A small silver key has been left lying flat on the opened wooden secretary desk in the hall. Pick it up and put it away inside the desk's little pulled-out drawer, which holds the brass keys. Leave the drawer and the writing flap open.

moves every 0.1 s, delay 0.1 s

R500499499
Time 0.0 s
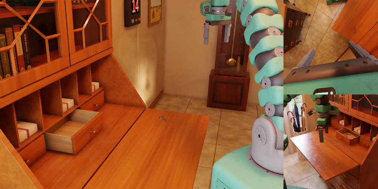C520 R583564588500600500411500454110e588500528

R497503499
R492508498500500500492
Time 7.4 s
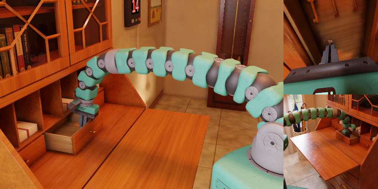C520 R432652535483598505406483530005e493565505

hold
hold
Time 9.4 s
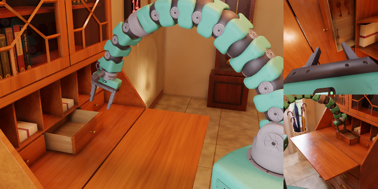C520 R454617529470595510410468529070e513521490

hold
hold
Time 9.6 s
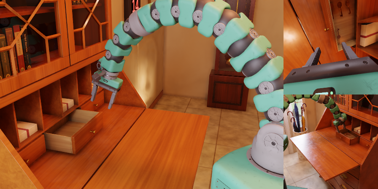C520 R454617528470595510409469529070e513521490

hold
hold
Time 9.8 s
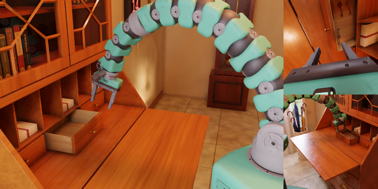C520 R454617528471595510409469529070e513521490

hold
hold
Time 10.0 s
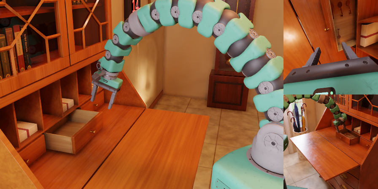C520 R454617528471595510409469529070e513521490

hold
hold
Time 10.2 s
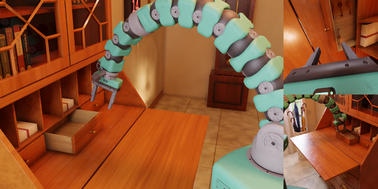C520 R454617528471595510409469529070e513521490

hold
hold
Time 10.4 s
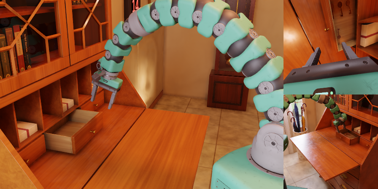C520 R454617528471595510409469529070e513521490

hold
hold
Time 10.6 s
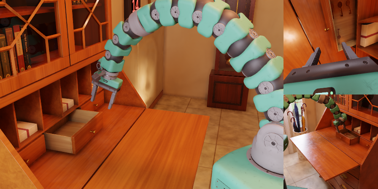C520 R454617528471595510409469529070e513521490

hold
hold
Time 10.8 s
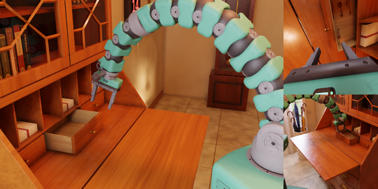C520 R454617528471595510409469529070e513521490

hold
